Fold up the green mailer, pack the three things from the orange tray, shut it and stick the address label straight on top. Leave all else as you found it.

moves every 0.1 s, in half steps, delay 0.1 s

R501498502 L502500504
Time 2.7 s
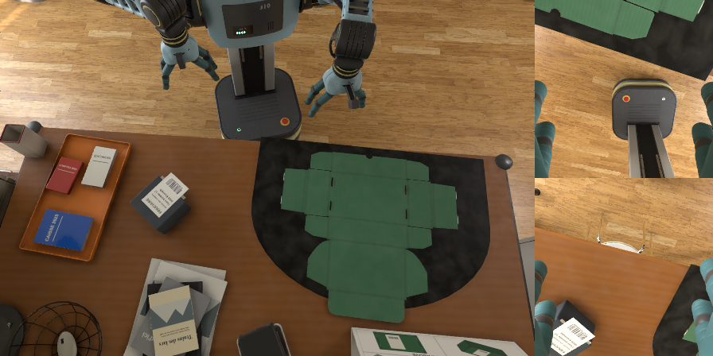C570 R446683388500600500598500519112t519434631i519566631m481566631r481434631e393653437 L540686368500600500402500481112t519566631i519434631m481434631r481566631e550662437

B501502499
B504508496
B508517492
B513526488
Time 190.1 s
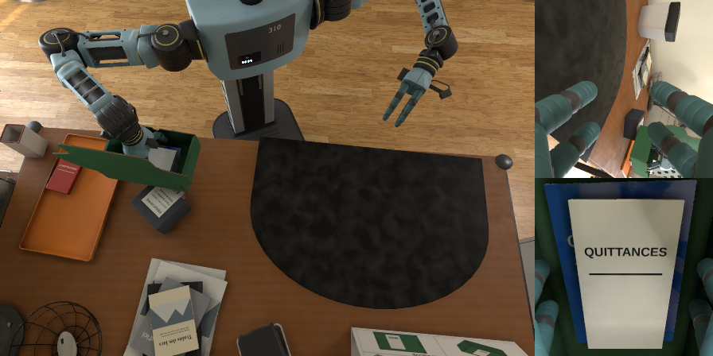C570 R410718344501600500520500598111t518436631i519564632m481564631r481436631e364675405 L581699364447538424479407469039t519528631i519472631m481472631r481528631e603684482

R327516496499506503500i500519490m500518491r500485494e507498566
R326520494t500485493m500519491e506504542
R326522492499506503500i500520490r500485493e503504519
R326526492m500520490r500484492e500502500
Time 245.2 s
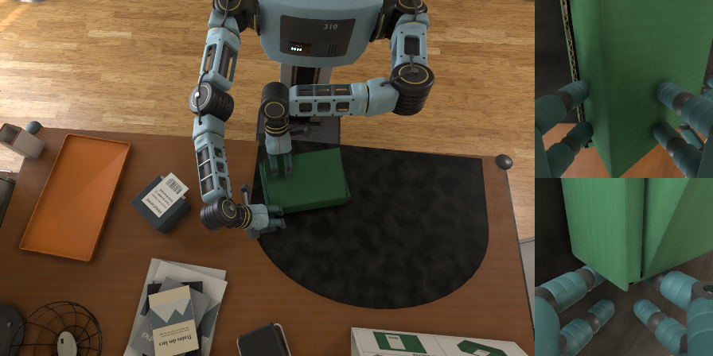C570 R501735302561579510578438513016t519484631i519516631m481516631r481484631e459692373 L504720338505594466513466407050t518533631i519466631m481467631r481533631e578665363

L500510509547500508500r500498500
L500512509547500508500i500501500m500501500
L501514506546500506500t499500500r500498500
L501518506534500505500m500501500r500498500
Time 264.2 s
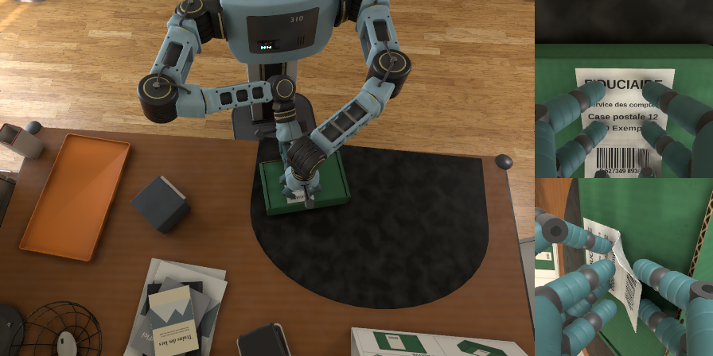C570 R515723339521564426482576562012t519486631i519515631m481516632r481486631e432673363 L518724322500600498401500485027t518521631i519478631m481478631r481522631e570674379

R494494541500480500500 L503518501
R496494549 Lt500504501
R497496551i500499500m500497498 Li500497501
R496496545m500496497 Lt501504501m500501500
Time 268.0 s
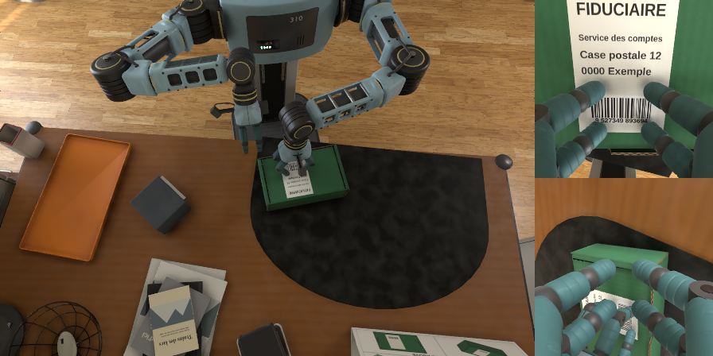C570 R485707348506586450486550585012t519486631i519514631m481514631r481486631e406668376 L514725340502599490402500481028t518522631i519478632m481478631r481522631e581672381

Li500499500m500499501
Li500499500r500499501
hold
hold
R486490489505500502500t500488500i500511500m500511500r500489500 L504488498512500501500
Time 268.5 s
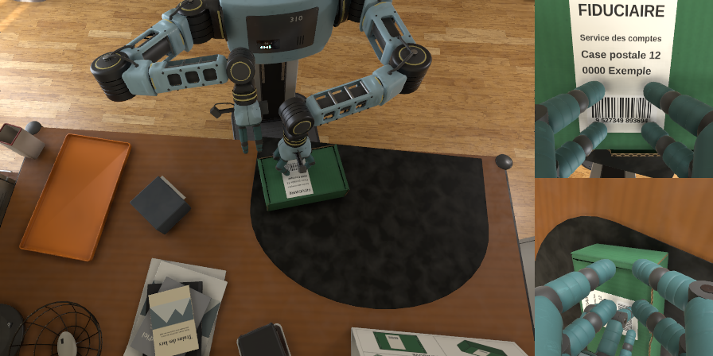C570 R485707348506586450486550585012t519486631i519514631m481514631r481486631e406668376 L514724340502599485402499482028t518522631i519478631m481478630r481523631e582672382

R470480477512500501500t500486500i500514500m500514500r500486500 L510462497521500503500r500499501
R457472468517500503500 L533436499524500503500m500499501r500498501
R453468470517500503500 L556424505518500504500r500499500
R454466472515500503500 L580426511510500502500m500501500r500500499
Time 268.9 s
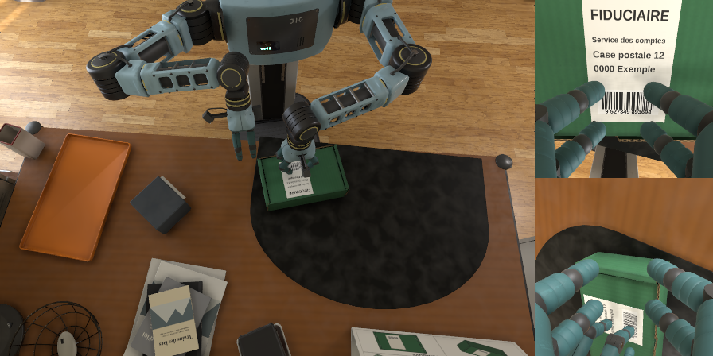C570 R481705345506589455486545588035t519474631i519525631m481525631r481475632e403668378 L516720339501600495402500481028t518522631i519478631m481477631r481522632e581671381

R458468470515500503500e487492513 L593432511
R457470468516502505500e489492510 L598438511
R454472467516500505500e495490507 L599440510
R454470467516500505500 L599440510
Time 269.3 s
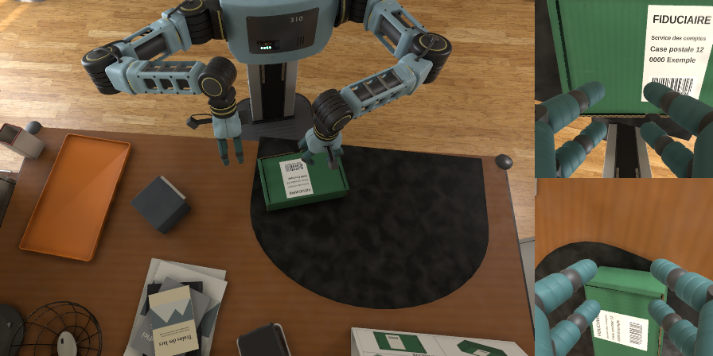C570 R472699339504594466485534593039t519472631i519528631m481528631r481472631e400667381 L533707341500600499402500481028t518522631i519478631m481478631r481522631e591667386

R456472471515500503500 L593442511e551468539
R470480481 L565458509e533470530
R485490492 Le515478517
L511494504
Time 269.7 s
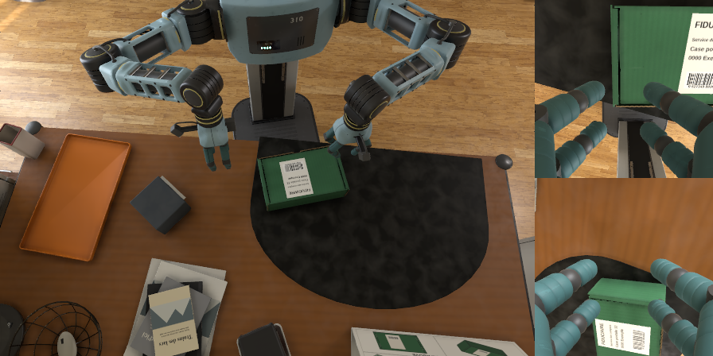C570 R465695334502596474484526595039t519472631i519528631m481528631r481472631e400666382 L547698342500600499402500481028t518522631i519478631m481478631r481522631e601662392

hold
hold
hold
hold
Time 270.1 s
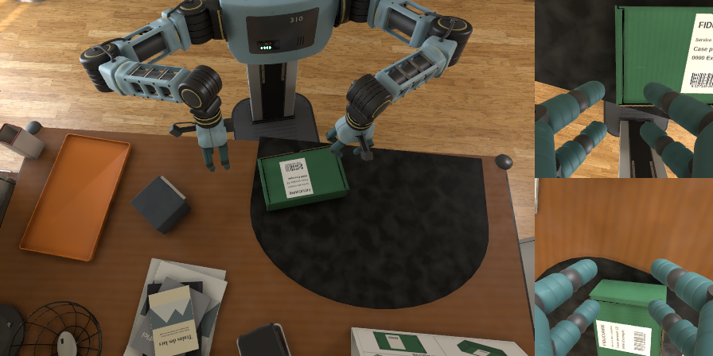C570 R465695334502596474484526595039t519472631i519528631m481528631r481472631e400666382 L547698342500600500402500481028t518522631i519478631m481478631r481522631e602661393

R502498504
R500498504
hold
R500498504 L501498502
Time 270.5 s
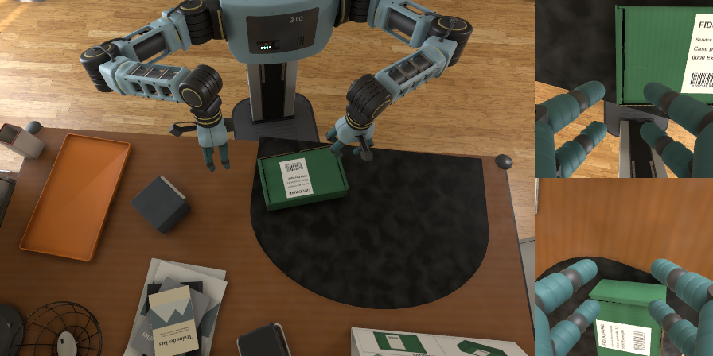C570 R465695334502596473484526595039t519472631i519528631m481528631r481472631e400666382 L547698342500600500402500481028t518522631i519478631m481478631r481522631e602661393

hold
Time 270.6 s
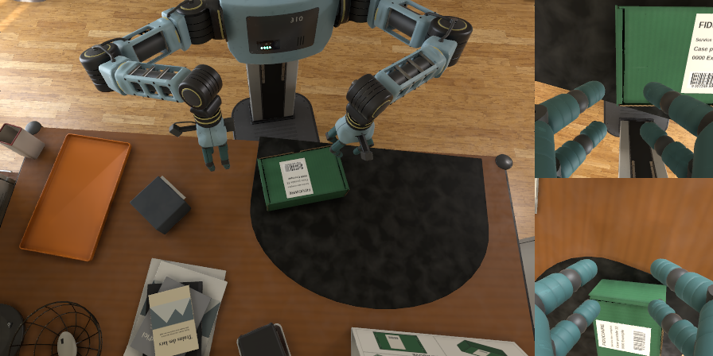C570 R465695334502596473484527595039t519472631i519528631m481528631r481472631e400666382 L547698342500600500402500481028t518522631i519478631m481478631r481522631e602661393

hold
hold
hold
hold
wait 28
done
